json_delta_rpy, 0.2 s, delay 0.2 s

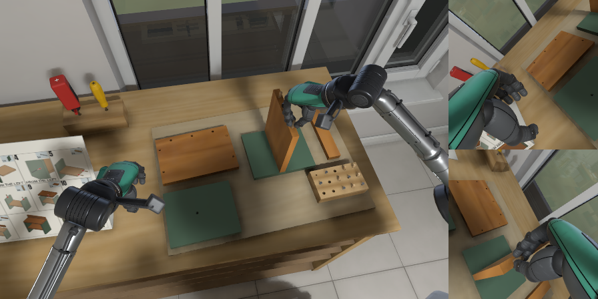R 578 -99 257, 0 0 -100, 83 56 0, 1, tips 15 38 125, 24 53 125, 7 56 125, -10 40 64, -21 39 58. L 487 303 235, -1 -1 -100, -97 25 1, 50, tips 15 -14 124, 21 -79 125, 4 -79 125, -13 -80 121, -28 -81 109. Base. Camera 191 179 880, 49 -12 -87, -24 -97 1

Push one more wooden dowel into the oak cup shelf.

{"right": {"position": {"x": 0.0, "y": -0.3, "z": -0.3}, "grip": 0.07, "thumb": {"thumb_x": -0.1, "thumb_y": -1.7, "thumb_z": -0.7}, "index": {"index_x": 0.0, "index_y": 1.1, "index_z": 0.0}, "middle": {"middle_x": 0.0, "middle_y": 1.0, "middle_z": 0.0}}}
